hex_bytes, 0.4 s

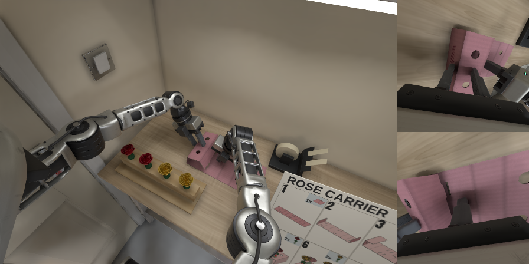R 102 639 396, -19 96 20, 84 26 -47, 0. L 14 592 440, 44 87 -22, 75 -49 -43, 37. Camera 655, 2 77 64, 100 -2 0

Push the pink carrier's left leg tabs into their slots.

8007FF800800800800FFF8007E07F78EA802810AB5
